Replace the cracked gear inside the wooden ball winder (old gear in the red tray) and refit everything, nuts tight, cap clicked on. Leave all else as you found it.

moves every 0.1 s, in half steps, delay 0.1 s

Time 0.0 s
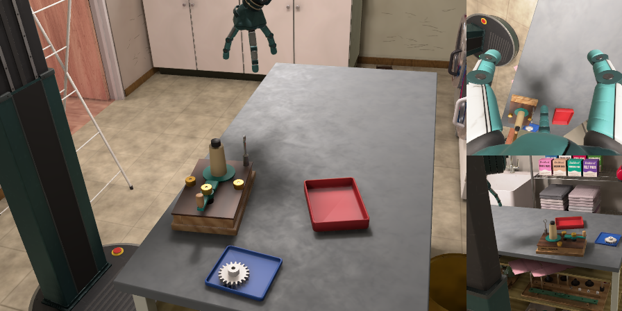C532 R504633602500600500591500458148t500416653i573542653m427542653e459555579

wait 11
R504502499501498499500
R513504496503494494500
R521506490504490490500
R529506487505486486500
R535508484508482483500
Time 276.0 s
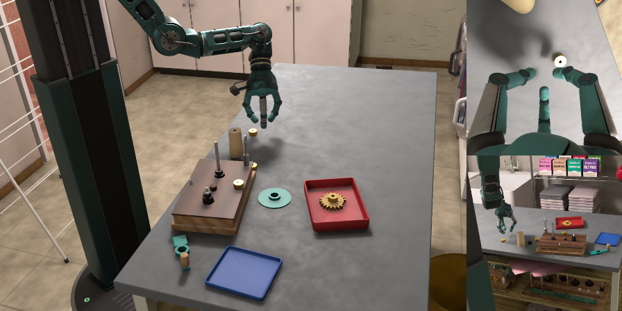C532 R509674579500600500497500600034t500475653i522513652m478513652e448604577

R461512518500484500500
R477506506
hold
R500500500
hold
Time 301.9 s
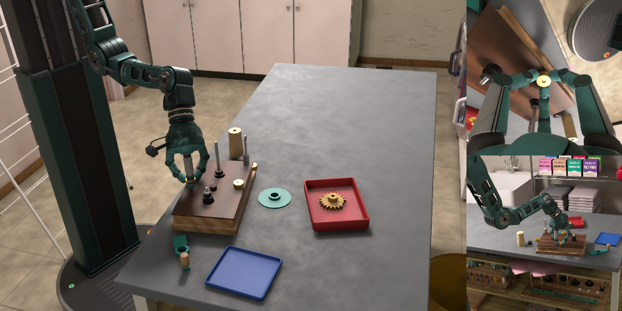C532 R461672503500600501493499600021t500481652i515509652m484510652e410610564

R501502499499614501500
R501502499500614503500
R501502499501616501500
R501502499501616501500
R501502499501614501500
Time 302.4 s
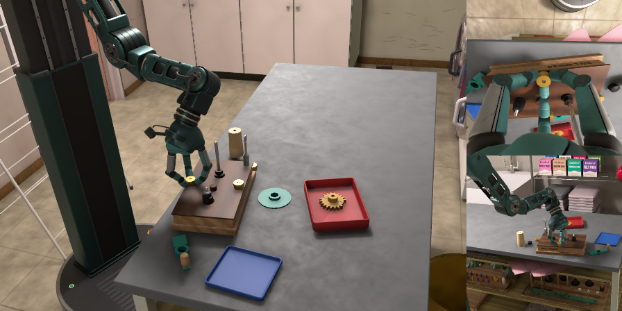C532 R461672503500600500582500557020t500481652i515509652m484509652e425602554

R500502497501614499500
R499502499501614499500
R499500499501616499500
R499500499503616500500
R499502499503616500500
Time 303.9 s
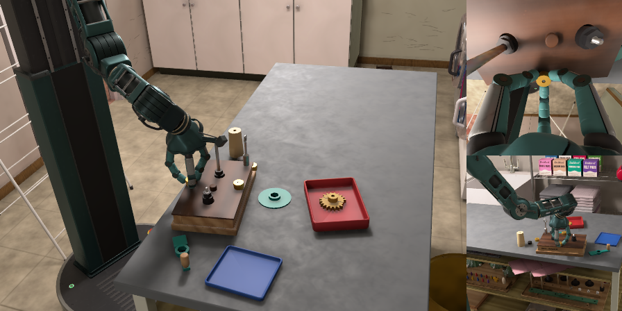C532 R461672503498600500419499441020t500481652i515509652m484509652e412604547

R500500503499616499500m512491494
R500500503497614497500m512491494
R500502503497608497500m511491494
R501500501499598499500m511491494
R501500501499564499500m511491494
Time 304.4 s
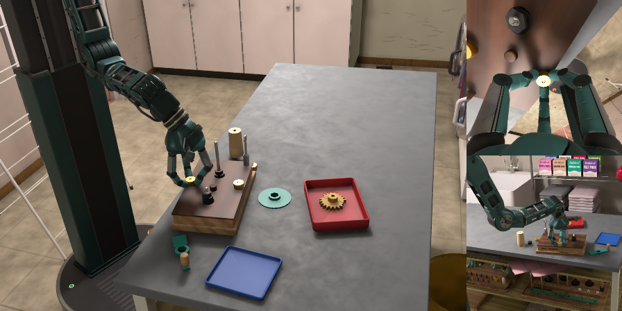C532 R460672503499600501408499538020t500480652i515509652m484509652e405611562

R503500500497528497500m511491494
Rm511491494
Rm512491493
Rt500508497i490494495m510492495
R503500500500500500500t500503499i496498498m504497498
R501500501500498500500t500499500i501500500m499500500
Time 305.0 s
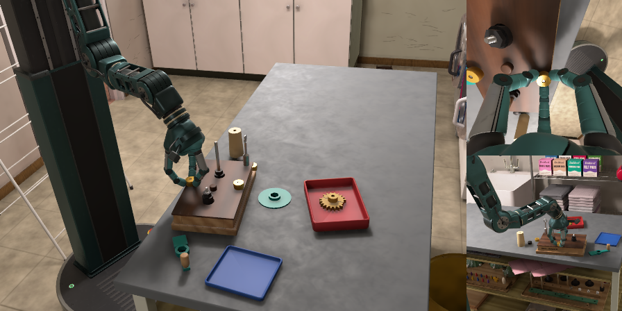C532 R461672503500600500422500563021t500481652i515509652m483510652e404612565

R500498500500486500500t500498500
R500496500500468500500t500498500i501500500m499501500
R500498500500438500500t500498500i501501500m498501500
R500498500500410500500t500497500i502501500m497502500
R499500499500394500500t500498500i502501499m498501500
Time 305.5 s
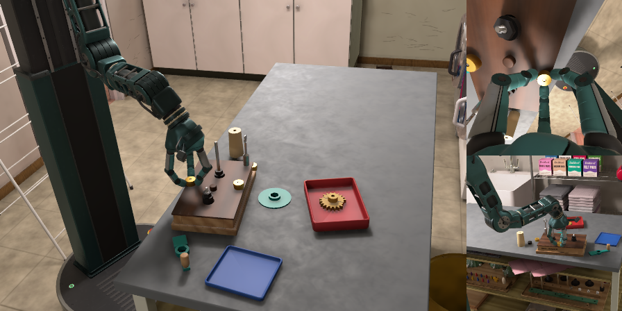C532 R461671503500600500409500542026t500478652i518510653m482511652e404611563

R500500497500388500500t500499500
R503500497500386500500i502501500m499501500
R503498497501386499500
R500498497501386499500t500499500
R500498500500386500500
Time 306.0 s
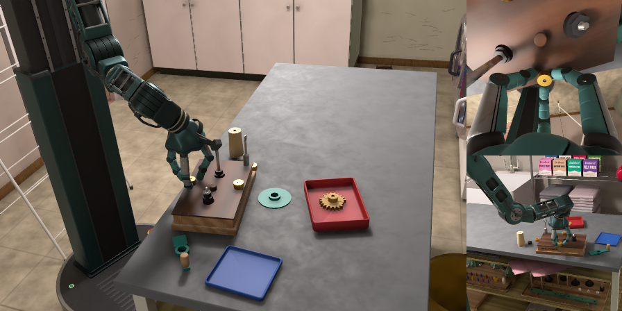C532 R461671503500600500416500446031t500476652i521512652m479512652e411605549

R500500500500386500500
R500500500500386500500
R501500501500386500500
R501500501501386501500
R501498501501386501500
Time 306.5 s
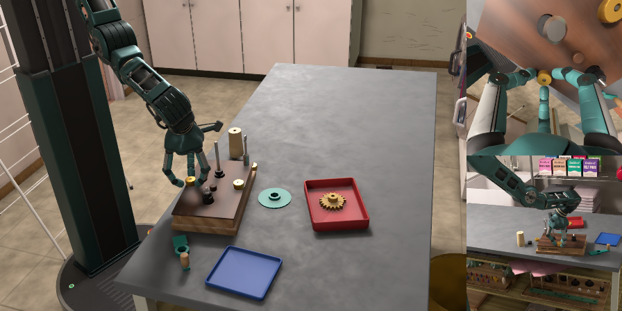C532 R461671503500600499505499400032t500475652i521512652m479512652e424592536

R501498501500386500500
R501500501500386500500
R501500501500386500500
R500500503500386500500
R497500503500386500500
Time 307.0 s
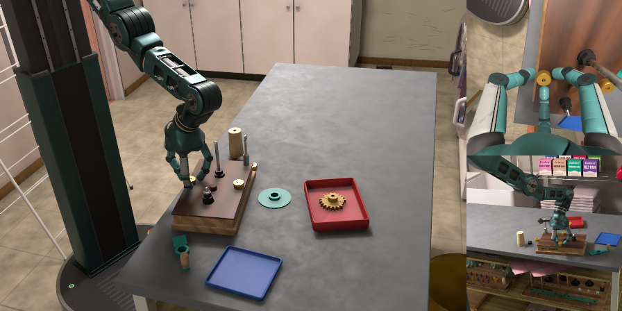C532 R461671503501600500589499454032t500475652i521512652m479512652e434586537

R499500501499386501500
R499500501499386501500
R500500500500386500500
R499500501500386500500
R499500501500388500500
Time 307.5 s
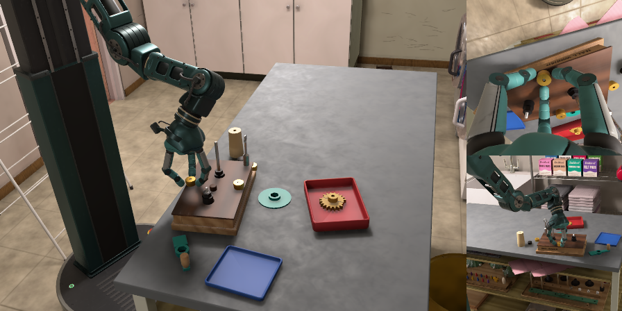C532 R461671503500600501585499553032t500475652i521512652m479512652e426601553

R499502501499386499500
R499502501499386499500
R497500500500388500500
R499500499500392500500
R499500499499396499500
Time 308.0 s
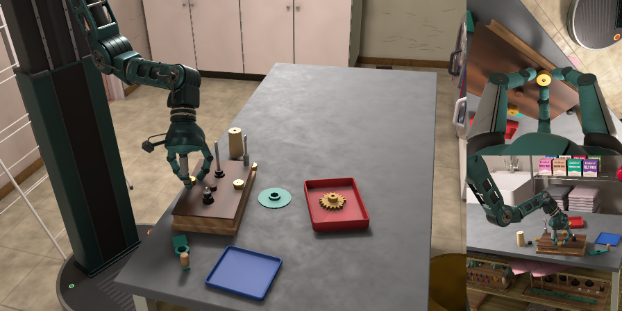C532 R461671503500600501498499600032t500475652i521512652m479512652e411610564

R500500500499420499500
R500500497499462499500
hold
hold
R499500501500500500500
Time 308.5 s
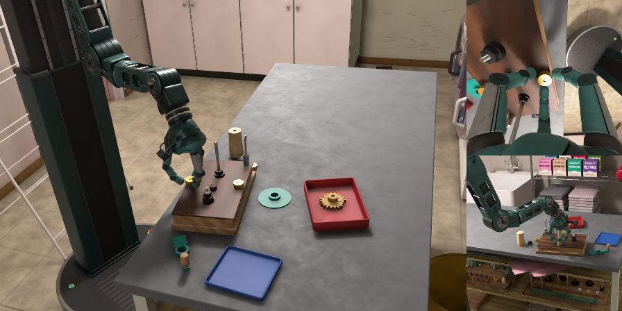C532 R461671503500600500446500584032t500475652i521512652m479512652e406612565

hold
hold
Rt500504500i496498500m504498500
R500500500501504501500
R500500500500516500500t500504500i496498500m504497500
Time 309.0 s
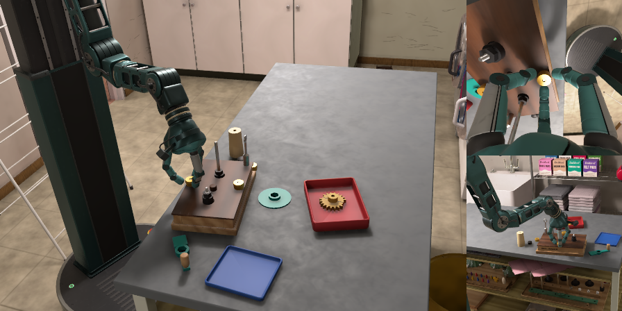C532 R461671503500600500446500584029t500477652i519511652m480511653e405612566

R501500501500532500500t500504500i496498500m504498500
R500502503500562500500t500501500i498499499m503499499
R500504500501590501500t500504498i494496497m506496497
R500504500500606500500t500507496i490494494m510494494
R501502499499608501500t500509496i490494495m511494494
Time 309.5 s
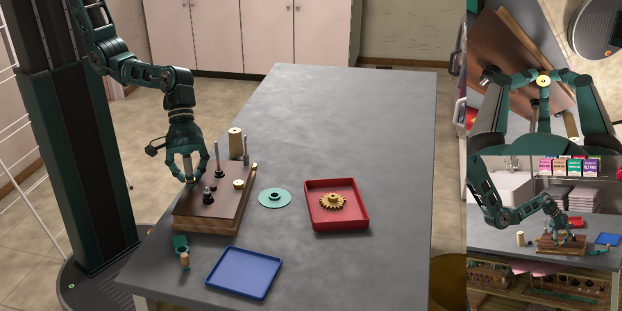C532 R461672503500600501495499600022t500479652i516509652m483510652e409611564

R501500499499578501500t500507497i493496497m508495496
Rt500508497i494496497m509494496
R500498497500508500500t500509497i492495496m511493495
Rt500510496i489493495m512492494
Rt500508496i491494495m511493494
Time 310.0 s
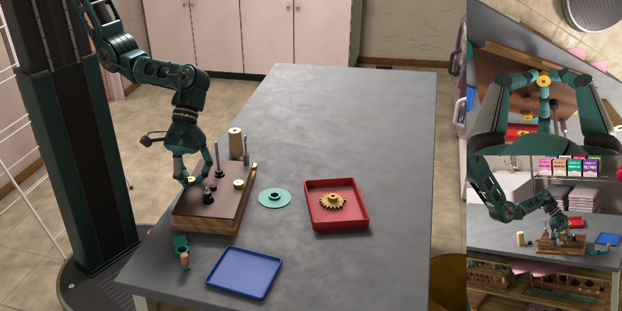C532 R461672503500600500539500592021t500481652i516509652m483510652e416607561

Rt500503499i496498498m505497498
R500500500500498500500t500499500i501500500m499500500
R500498500500486500500t500498500
R500496500500470500500t500498500i501501500m498501500
R500498500501450499500t500497500i502501500m498501500
R500500500501432499500t500498500
